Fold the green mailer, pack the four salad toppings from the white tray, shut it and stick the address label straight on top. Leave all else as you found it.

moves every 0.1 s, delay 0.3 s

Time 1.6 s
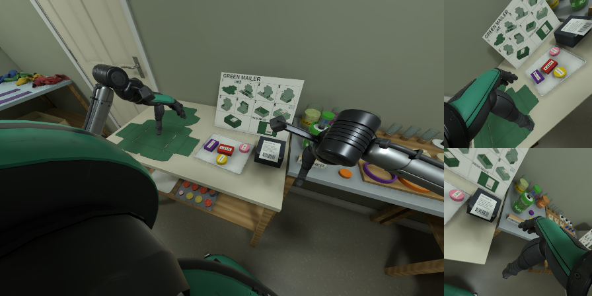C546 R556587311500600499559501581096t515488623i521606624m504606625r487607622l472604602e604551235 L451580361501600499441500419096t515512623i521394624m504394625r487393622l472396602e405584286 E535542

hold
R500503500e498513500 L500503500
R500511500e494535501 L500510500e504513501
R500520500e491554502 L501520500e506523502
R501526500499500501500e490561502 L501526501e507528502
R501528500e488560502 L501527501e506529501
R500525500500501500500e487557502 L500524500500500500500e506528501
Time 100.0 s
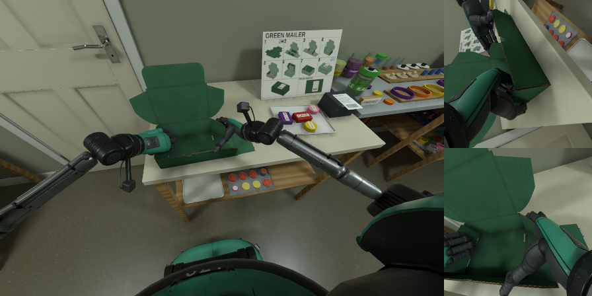C553 R496606344421560489498514599096t516463606i521630607m504630608r487631605l469625583e599581268 L448611336475579556407495465030t515476624i521431626m504430625r487434621l473434609e387575235 E489545

R498504497t496501501i502496502
Rt495501501i502495503
Rt494501501i502495503
Ri502494504
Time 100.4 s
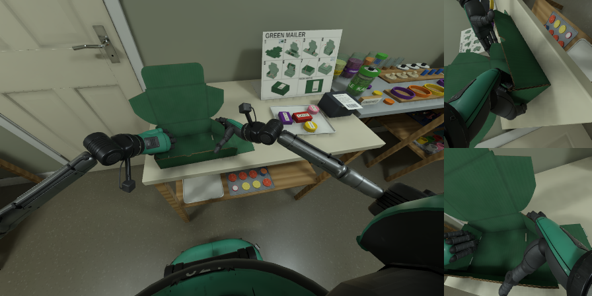C553 R495606343419558488495514599096t518463606i520632605m504630608r487631605l469625583e599581269 L448611336475579556407495465030t515476624i521431626m504430625r487434621l473434609e387575235 E489545

Rt493501500
R499503498502500500500i503494504
R500504498503502499500t492501500
R500504500503503498500i503494504
R500504502503503498500i502494504
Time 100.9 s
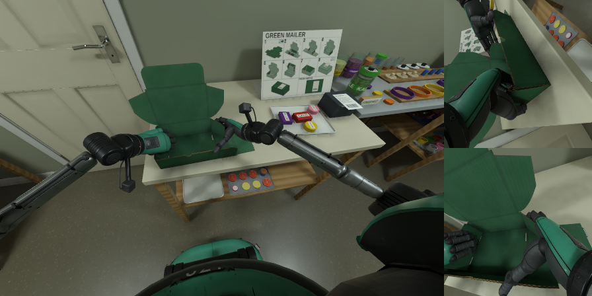C553 R495606343419558487495514599096t517463606i520631605m504630608r487631605l469625583e599581269 L448611336475579556407495465030t515476624i521431626m504430625r487434621l473434609e387575234 E489545

R499504505t491502501
R498504507t491502501i500497503
R497505507
R498505505t490502501i500499501
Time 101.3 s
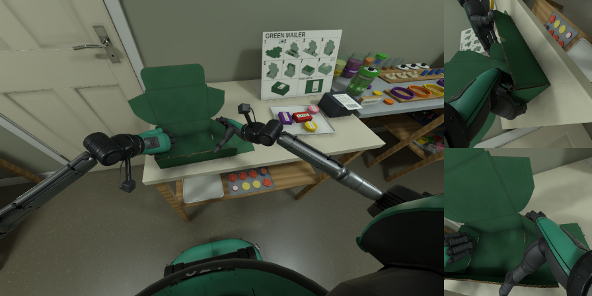C553 R496606344420559491499513599096t517463606i522628607m504630608r487631605l469625583e599582268 L448611336475579556407495465030t515476624i521431626m504430625r487434621l473434609e387575235 E489545

R499505503i499500500
Rt490503501i500501499
R499506501i500502499
Rt490503501i500502499
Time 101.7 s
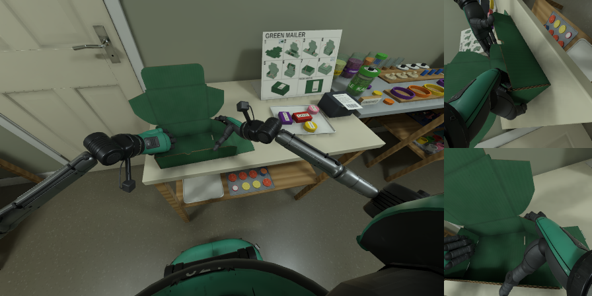C553 R495606346420559491499513599096t517463606i522626610m504630608r487631605l469625583e598582269 L448611336475579556407495465030t515476624i521431626m504430625r487434621l473434609e387575235 E489545

Rt490503502
Ri499501499
hold
R499506501502500499500t490504502
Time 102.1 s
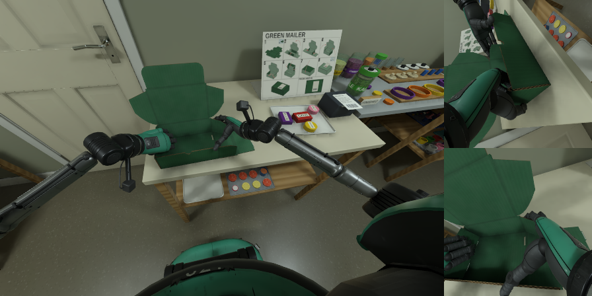C553 R495605346420559491499513599096t516463605i522628608m504630608r487631605l469625583e597582270 L448611336475579556407495465030t515476624i521431626m504430625r487434621l473434609e387575235 E489545

R499507502502499499500
R497507503501498500500
R496507503501496500500t490504502
R495507502501495500500
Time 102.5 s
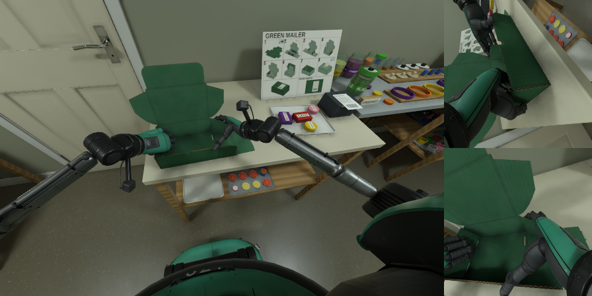C553 R495605346420560491499513599096t516463606i521630607m504630608r487631605l469625583e597582270 L448611336475579556407495465030t515476624i521431626m504430625r487434621l473434609e387575235 E489545

R495507501502494501500t490504503r501500500
R496507499502495501500
R498507498502497500500t490505503
R499507497
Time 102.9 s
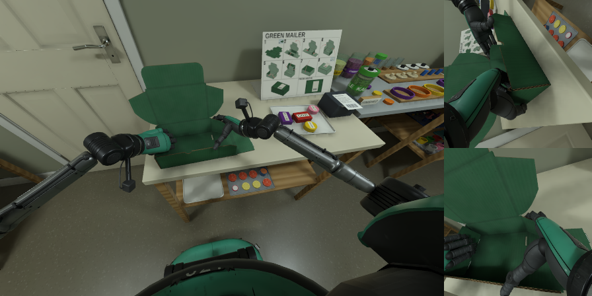C553 R494606347421559485492515599096t515463605i521630607m504630608r487631604l469625583e596581273 L448611336475579556407495465030t515476624i521431626m504430625r487434621l473434609e387575235 E489545

R499507496502499500500i501499501
hold
hold
Rt489505503i501497502
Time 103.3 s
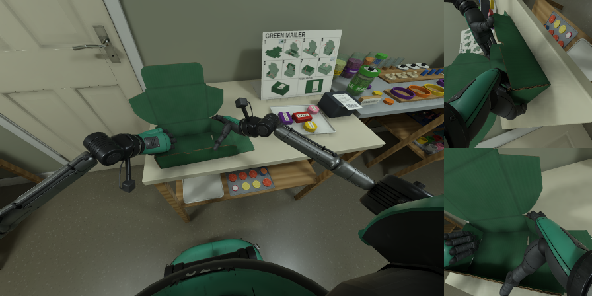C553 R493606346421559482489515598096t515463606i520631606m504630608r488631604l469625583e597580273 L448611336475579556407495465030t515476624i521431626m504430625r487434621l473434609e387575235 E489545

R498507498502499500500
R498507497502498500500
R498507497502497500500i501496503
R497507497502497500500
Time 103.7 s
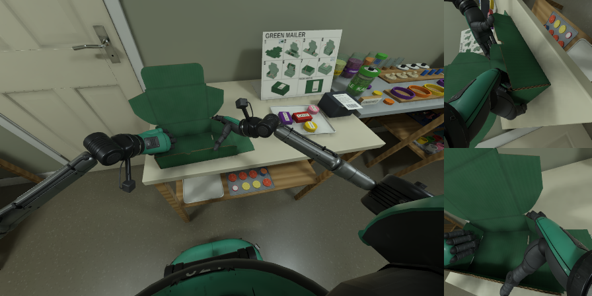C553 R493606346421559482488515598096t515463606i521632606m504630608r488631604l469625583e597580273 L448611336475579556407495465030t515476624i521431626m504430625r487434621l473434609e387575235 E489545

R497507497502497500500
R497506497502497501500i501495504
hold
hold
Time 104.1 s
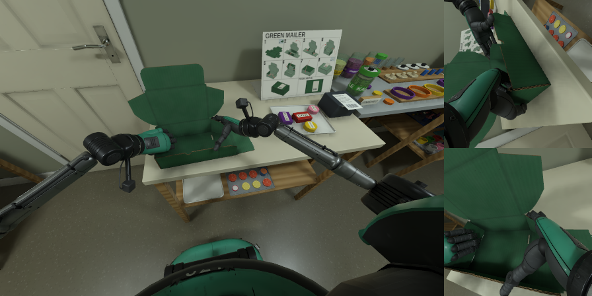C553 R493606345422559480486516598096t516463606i521631606m504631608r488631604l469625583e597580273 L448611336475579556407495465030t515476624i521431626m504430625r487434621l473434609e387575235 E489545

Rt488505503
Ri502496503
hold
L499501501500501501500
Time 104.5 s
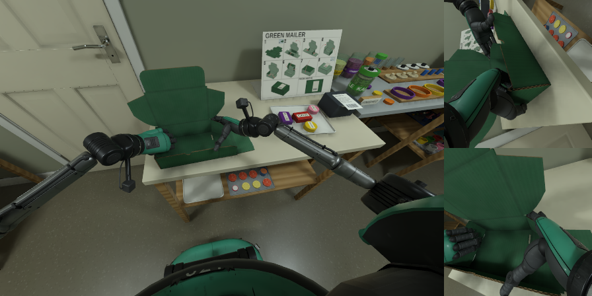C553 R493606345421558479485516598096t515463606i521630607m504631608r488631604l469625583e597580274 L448611336475579556407495465030t515476624i521431626m504430625r487434621l473434609e387575235 E489545

L499501501500502501500t500497499i500502499m500501500
L498501501499504501500t501487497i500508498m500504499r500501500
L497502500499506501500t502476493i500514496m500507498r500503499
L496502500500505500500t501482495i500511497m500505499
Ri501498502 L498501500500504500500t501489497i500505499m500501500
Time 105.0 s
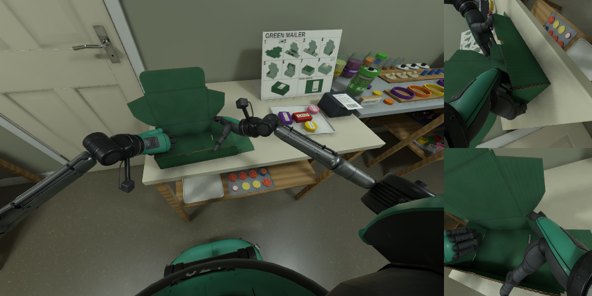C553 R493606345421558478485516598096t515464606i521629607m504631608r488631604l469625583e597580274 L448611336476578557406495466029t515475624i521431626m504430625r487434621l473434609e387575235 E489545

Lt501488496i500506498m500501500
L499501501t502486495i500509497r500501500
Lt502483494i499511497m500502499
L499501501t502481493i499512496m500503499r500502500
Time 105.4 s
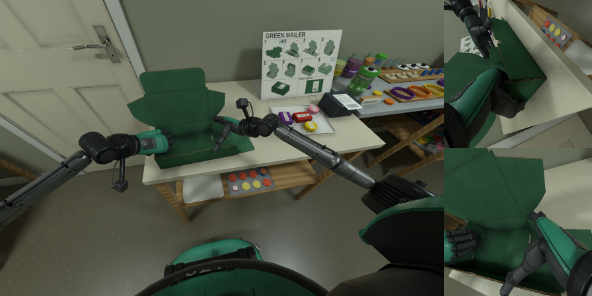C553 R493606345421558478485516598096t515464606i521629608m504631608r488631604l469625583e597580274 L447612336479579558404494473015t515467622i521436624m504436624r488437621l473434609e385573234 E489545

L499501501t502479491i499514495
Ri501498501 L499500501r500502500
Lt503477491i499518494m500507498r500502500l499505500
L500500501r500503499
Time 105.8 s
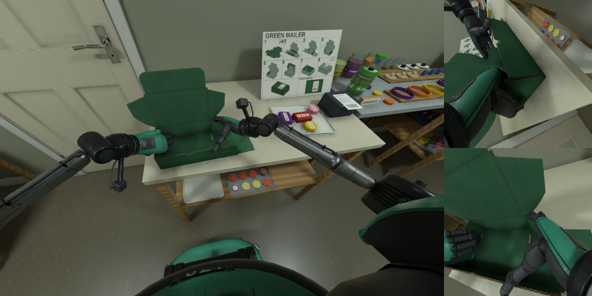C553 R493606345421558478485516598096t515464606i521629607m504631608r488631604l469625583e597580274 L446612336479579558404494474012t515464622i521437624m504437623r488438621l473434609e385572234 E489545

Li500519493m500508498l500504500
Rt488505502 Lt504476490i500519493m501508497r501503499l500503500
Rl501500500 Lm501508497
Lm500508497
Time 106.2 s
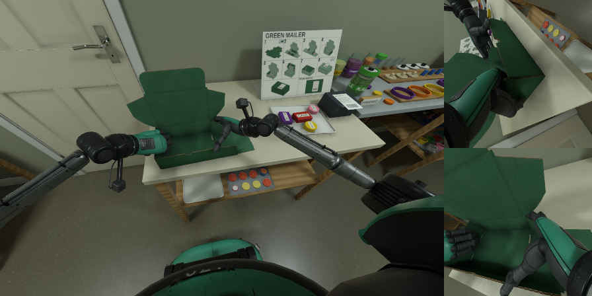C553 R493606345421558478484516598096t515464606i521629607m504631608r488631604l469625583e597580274 L445612335479579558404494474008t515462622i520438625m504439624r487440621l472438609e385572234 E489545

hold
Ri501499501
hold
L499500501500501498500
L498501501501503495500
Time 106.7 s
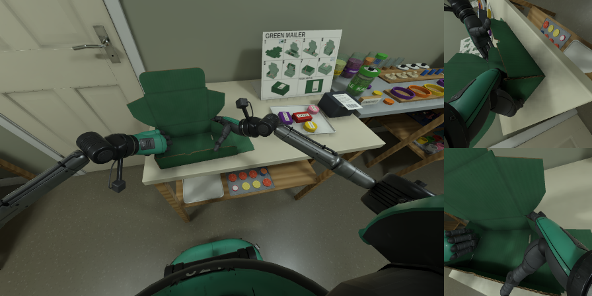C553 R493606345421558478485516598096t515463606i521629607m504631608r488631604l469625583e597580274 L446612335479579558404494474008t515462622i521439625m504440624r488441620l472440609e384572234 E489545

L497501501501506492500
Rt488506503 L496501500502508490500m501509496
L496501500502508488500
L496501501502508488500t504478490i500519492r500503499
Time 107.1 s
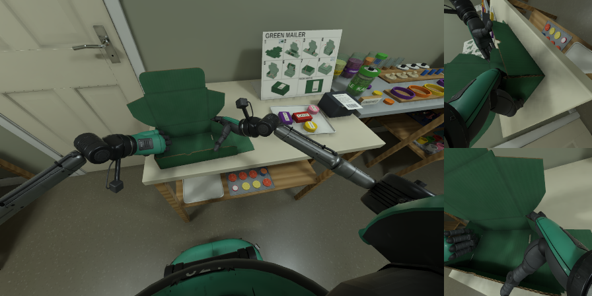C553 R493606345421558478484516598096t515463606i521630607m504631608r488631604l469625583e597580274 L445612335485579559403498477007t515462622i520439625m503440624r488441621l472440609e384571233 E489545

L497500501t504479491m501510495r500504498l501502499
L499500501500501498500
L501501501499496504500t504481492r500505498l500504499
L503501501498492509500
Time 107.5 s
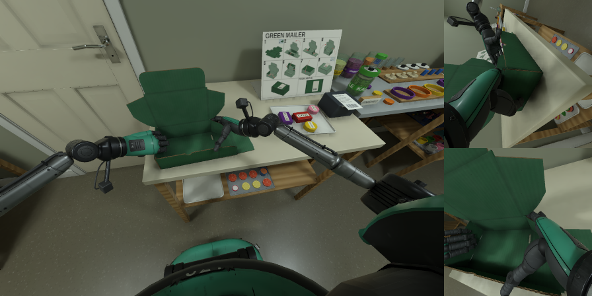C553 R493606345422558478484516597096t515463606i521630607m504631608r488631604l469625583e597580274 L445612335505578562402514490005t515460621i523439625m504439624r488439621l472439610e382569230 E489545

L504502501497490513500
L504502501497490513500
Rt489506504i500499501 L503502501498491511500r500503499l500501500
L503502501499492509500
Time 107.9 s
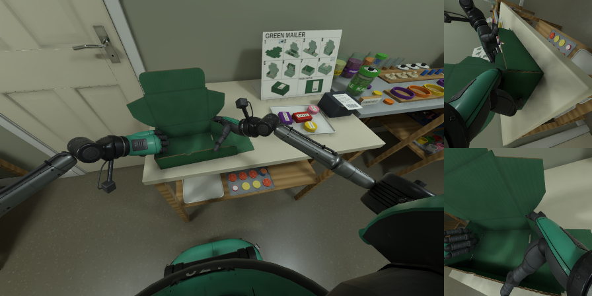C553 R493606345422558478484516597096t515463606i521630607m504631608r488631604l469625583e597580274 L445612335493579561402505482005t516461622i523440625m505440624r488441620l473441609e382568232 E489545

L502502501499495506500
L501502501499498503500t504478491i497515494l500499500
R499507499i501499501 Lt504476490i497517493m500510495l500501500
hold
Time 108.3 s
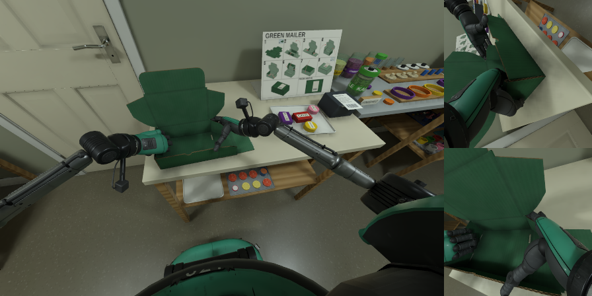C553 R493606345422558478484516597096t515464606i521630607m504631608r488631604l469625583e597580274 L445612335473578557405489469005t515462622i523442624m505442623r488442620l473443609e385572235 E489545

L500502501500500500500
hold
Rt489506503i500498501
Lt504481493i499513496m500507497l500501500
L500501501500501499500t501493498i500504499m500503499r500501500l500501500
L499501501500501498500t500501500i500499500m500499500r500499500l500499500
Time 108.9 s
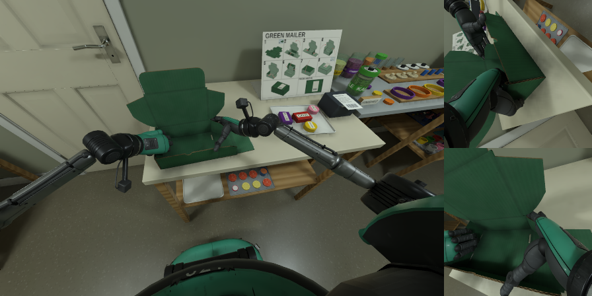C553 R493606345422558478484516597096t515464606i521630607m504631608r488631604l469625583e597580274 L445612335471578556406487468004t515462623i521442624m505442623r488442620l473443609e385572236 E489545

L499500500501503496500m500499500r500498500l500498500
L499497497501504494500t500501499i500499499m500498499r500497500l500497500
L500490493502503493500i500500499
L501482489502502492500t501501501i501500500m500498501r500500502
L502478486502502492500t501496500i500503500m500499502r500504501
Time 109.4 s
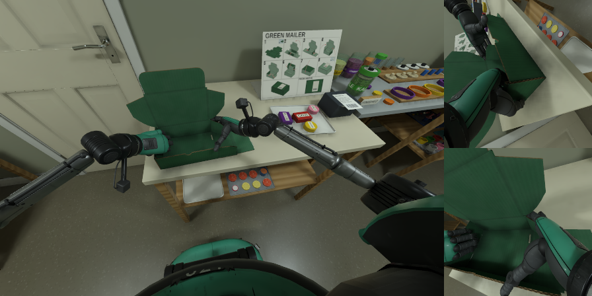C553 R492606344422558478484516597096t515463606i521630607m504631608r488631604l469625583e597580274 L446612335476578557405491471010t514465623i521439625m504440624r488441620l473443609e384571234 E489545

L503477486502501493500t501491498i500506499m500501501r500504501
L502483490501500495500t501488497i499508498m500503500
L502490495500500497500
Ri500501500r499500500 L501496498500500498500t500489497l500501500
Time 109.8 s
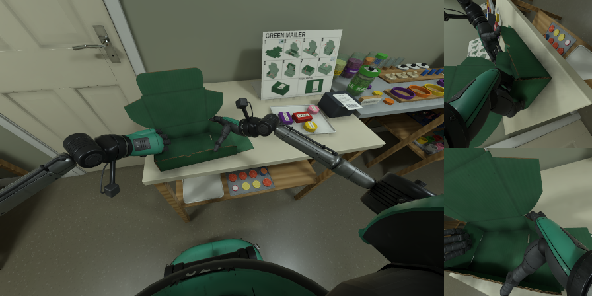C553 R492606344422558477484516597096t515463606i521629607m504630608r488631604l469625583e597580274 L446605331485579560403501474015t515467624i521437626m504438625r487440622l473441609e380566230 E489545

L501498500r500501500
Lt500489496m500501499
Li500506498
Rt490507505 Lr500501500
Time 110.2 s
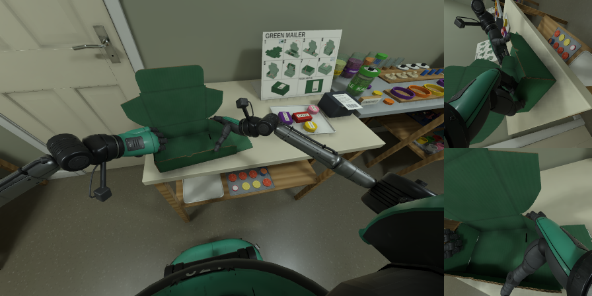C553 R493606344422558477483516597096t514463606i521629608m504630608r488631604l469625583e597579274 L447601328489579561404506474010t516465624i521439625m504440625r487443622l473441609e378563227 E489545

Rr500499500 Lt499489497m500501500
Ri500499500 Li500505499
Rt491507505
Lt499488496
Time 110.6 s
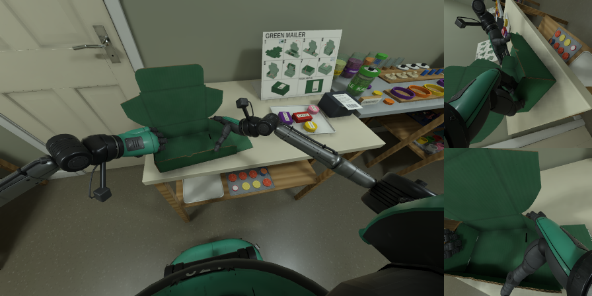C553 R493605344422558477483516597096t514463606i521630607m504630608r487631604l469625583e597579274 L447601328489579561404507474009t516465624i521440625m504441624r487444622l473442609e378563227 E489545

hold
Ri500501500
Rr500501500 L501500501
L501501501
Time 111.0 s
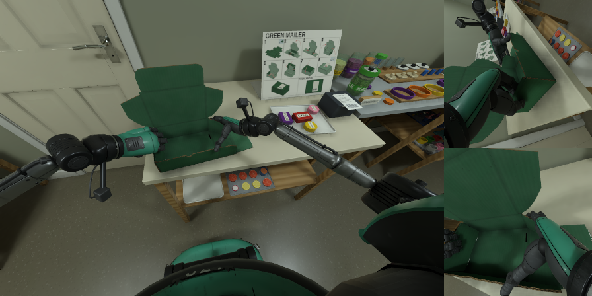C553 R493606344422558477483516597096t515463606i521629607m504630608r487630604l469625583e597579274 L447601328489579561404507474009t515465624i521441625m504441624r487444622l473442609e378563227 E489545

L501504500
L501507500r500502499
L501509500
L502510500i500503499
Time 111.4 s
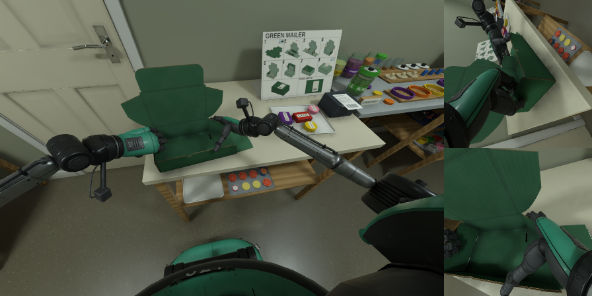C553 R493606344422558477483516597096t515463606i521630607m504630608r487631604l469625583e597579274 L447601328489579561404507474009t515465624i521441625m504441624r487444622l473442609e378563227 E489545

L502509500
Rt490507504 L502508500
L502506499t503488497
Ri500499500 L502505499
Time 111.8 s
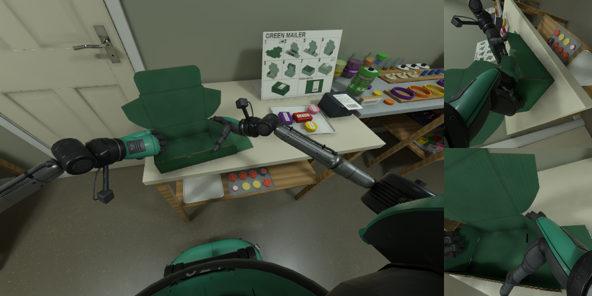C553 R493606344422558477483516597096t515464606i521630607m504630608r487631604l469625583e597579274 L447604328489578561404507474009t513465624i521442625m504442624r487445621l473442609e379564226 E489545

Lt505488497
hold
Lt506488496
Rt489506503
Ri499500500 Lr501500500
L503505500499500501500t503494499i500501500r501500500
Rt489506503 L503504500499499502500t500500501i500499500r499500500
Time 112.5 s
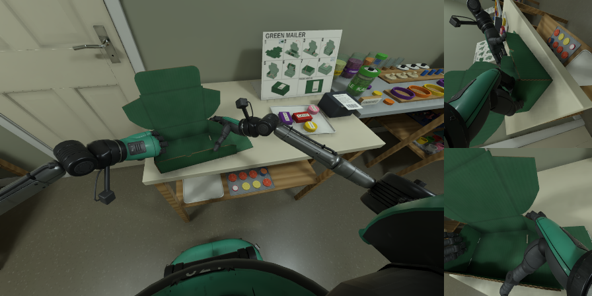C553 R493606345422558477484516597096t516464607i521630607m504630608r487631604l469625583e597580274 L447605328489578561404507474008t511465624i521442625m504442624r487445621l473442609e379564226 E489545

L502504501498498503500t500501500m500499500r499499500l500499500
L501503503498497504500t500501500i500498500m500498500r499498500l500498500
Ri501499501 L499503505498496505500t501501499i500498500m500497500r500497500l500497500
L497505507498496505500t501501499i500498499m500496500r500497500l500496500
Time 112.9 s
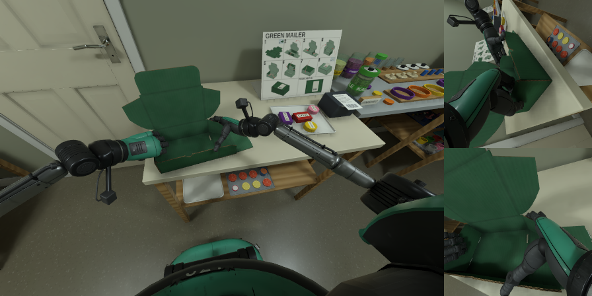C553 R492606344422558477483516597096t515463606i521630607m504630608r487631604l469625583e597580274 L447605328487578561404505473011t511468625i521440625m504442624r487445621l473442609e379565227 E489545

L496509510i500499499m500498500
L495512512t504499500i500499500m500498501r501500500l499500500
Rt489507504 L495512512t504496501i500498501m500503501r501505500l499504500
L495510510
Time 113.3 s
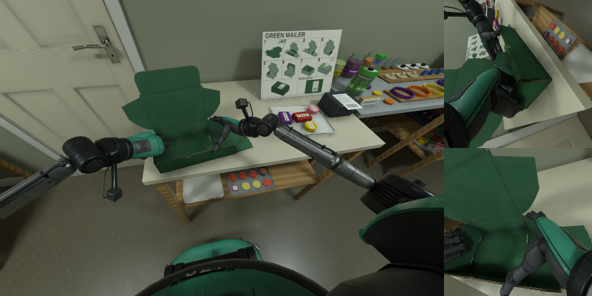C553 R492606344422558478484516597096t515463606i521630607m504630608r487631604l469625583e597580274 L446607330479579558405498468017t511469624i521436625m504438624r487441621l473438609e381568229 E489545

L496506506500501499500t501496500m500499500r500499500l500505500
L496504503501502498500t501492497i499505498m500501499r500499500l500499500
Ri500498501 L496503501501502498500t502480492i499512496m500504498r500500499
L497502501501502497500t503470486i499517494m500509496r501506498
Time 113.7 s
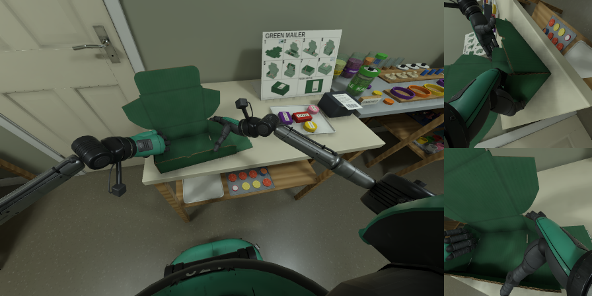C553 R492606344422558478484516597096t515463606i521630607m504630608r487631604l469625583e597580274 L445611334479579558405498468015t515467625i521434626m504440625r488443622l472441609e383570232 E489545

L498501501501503495500t504471486i500516494m500509496r501507497
L498500501501505493500t504473487i500514495l500501500
Ri500499501 L497500500501507491500m501508497r500507497
L497500500502507490500
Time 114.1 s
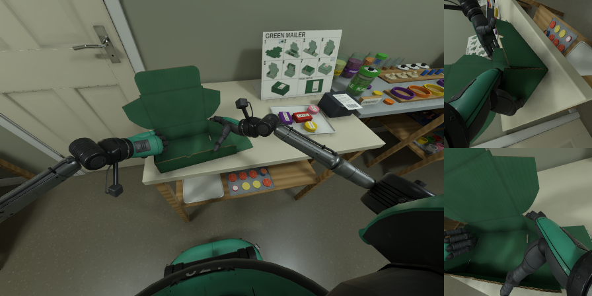C553 R492606344422558478484516597096t515463606i521630607m504630608r487631604l469625583e597580274 L444612334485579560404503472005t515460622i521441624m504441624r488441622l472440609e382568230 E489545

L497500501502504493500t504475488l501502500
L499500502501500498500m500508496r501508497
L501500502499497504500
L503501501497493508500t504476489m500509496l500504499
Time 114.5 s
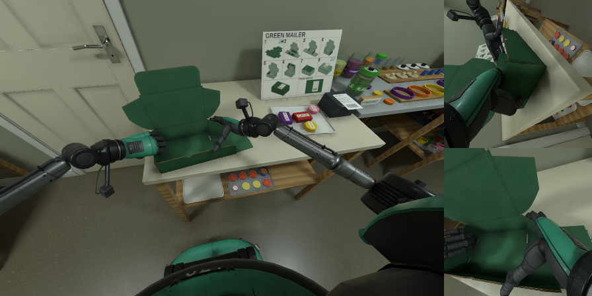C553 R492606344422558478484516597096t515463606i521630607m504630608r487631604l469625583e597580274 L444612334499578562403514481003t515459622i522441624m505441624r487441622l472439609e380566229 E489545

Rt488507504 L504502501496490511500
Ri500498501 L504502501496490512500
L503503502497491510500
L502503502498493507500
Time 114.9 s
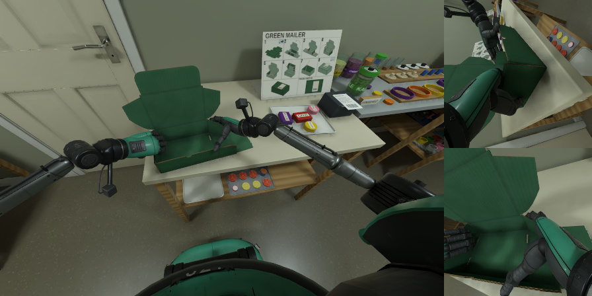C553 R492606344422558478484516597096t515463606i521630607m504630608r487631604l469625583e597580274 L444612334489579560403506475003t515460622i522441624m505441624r487441622l472441609e380566230 E489545

L501503501499496504500t505474487i499511496m500506497
hold
hold
L500504501500499500500
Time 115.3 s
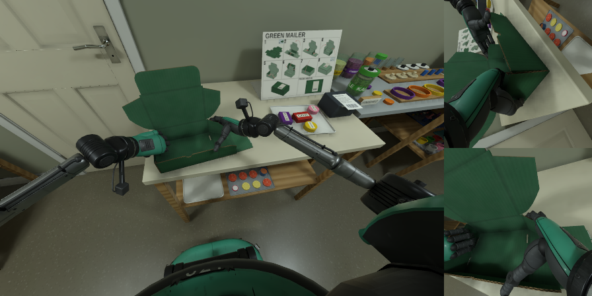C553 R492606344422558478484516597096t515463606i521630607m504630608r487631604l469625583e597580274 L444612334472578556407492464004t515461623i521442624m505442624r487443621l473443609e383571233 E489545

L501505501501499501500
L501508501502499502500
L501511501502499502500
Ri500498502 L501513501502499503500
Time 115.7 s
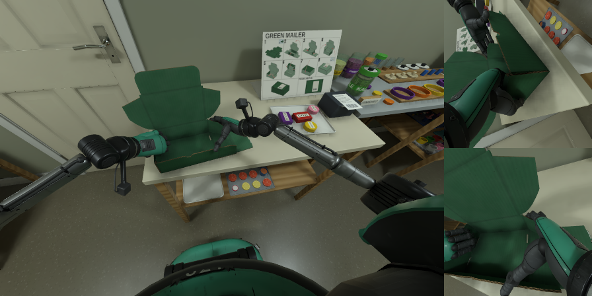C553 R492606344422558478484516597096t515463606i521630607m504630608r487631604l469625583e597580274 L444612334471577556407492463004t515461623i521443624m505442624r487443621l473443609e384571234 E489545

L501515501502499503500
Rt489507504 L501516501501499502500t505471486i499511495m500505498r501503499l500499500
L500516501500499501500e503504500
Ri501497502 Le502502500
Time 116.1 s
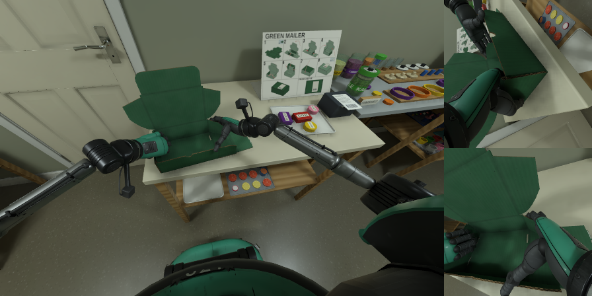C553 R492606345422558478484516597096t515464606i521630606m504630608r487631604l469625583e597580275 L444612335467573560408490461004t514462623i521444623m504443623r487444621l473443609e385573233 E489545

hold
hold
hold
L500516502498499501500
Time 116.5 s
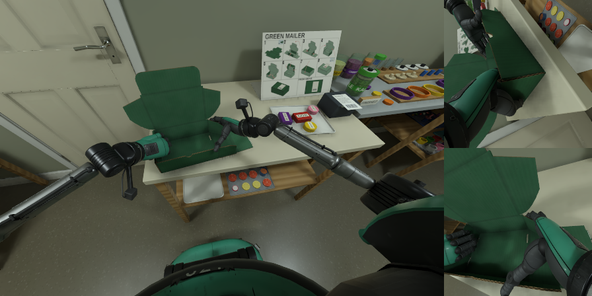C553 R492606345422558478484516597096t515464606i521630607m504630608r487631604l469625583e597580275 L444613335466571561409490460003t513462623i520444623m504443623r488443621l473442609e385573233 E489545

L501517502499498502500
L501518502499498503500
L502520502499497504500
Ri501496503 L502521502499497504500
R500502503499500500500 L500502503499500500500
hold
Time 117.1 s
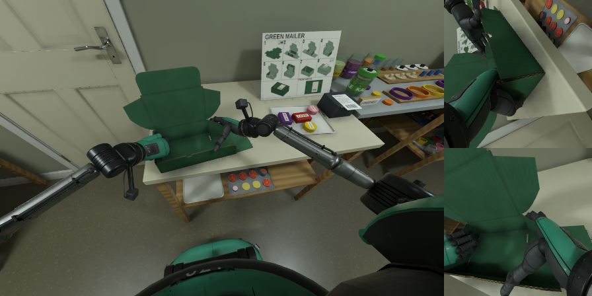C553 R493606345422558478484516597096t515464606i521630607m504630608r487631604l469625583e597580275 L444613335464570561409489460003t512462623i520444623m504443623r488443621l473442609e385574233 E489545

Rt491506504
Rt493506504
Rt494506504
Rt495505503
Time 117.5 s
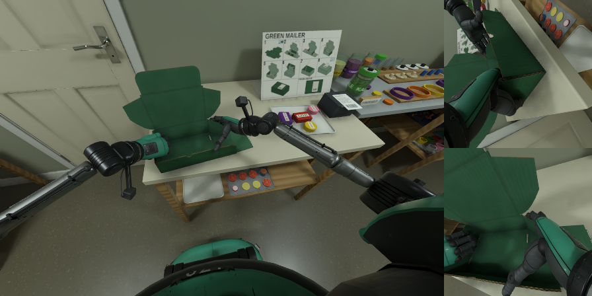C553 R493605345422558477484518597096t512464606i521630607m504630608r487631604l469625583e597579274 L444612335466572561409490461004t513462623i520443623m504442623r488443621l473442609e385573232 E489545

Rt496505503
hold
R500503500t497504503
R501501501501499499500 L500505500t505472487l500501500
R503499502500498499500t497504503 L500507500
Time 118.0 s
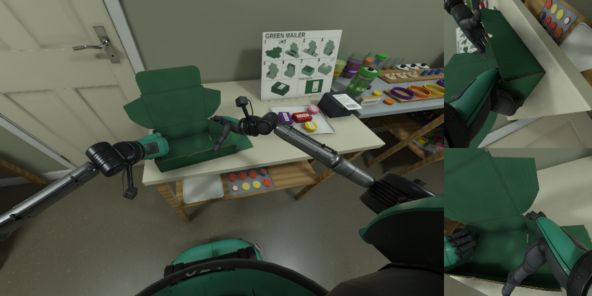C553 R493605345422558477485518597096t512465607i521630607m504630608r487631604l469625583e596579274 L444613335464571561409489460004t513461623i520443623m504442624r488442621l473442609e385573232 E489545

R507497503499498498500 L500508500
R513495504499498497500t499502502 L500509500
R520493504500498495500t500501500i500497501
R526491502501497494500t503497498i500499500
R528488499502496492500t504496497i499502498 L500509500
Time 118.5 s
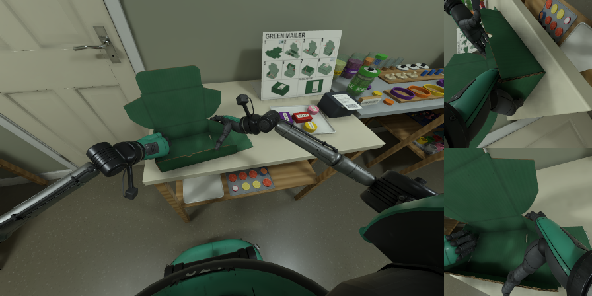C553 R494605346423559475483519597096t511467609i522629608m504630608r487631604l469625583e597578275 L444613335465571561409489460004t513461623i520443623m504442624r488442621l473443609e385574233 E489545

R527484495505494490500i499503498
R521480490508491489500t502504504i499498503m500495504r500494505l501496505
R513478487511487489500t501511509i500491508m500489509r500489509l502492509
R504478487513484490500t500512509i500489509m500488510r500488510l502491510
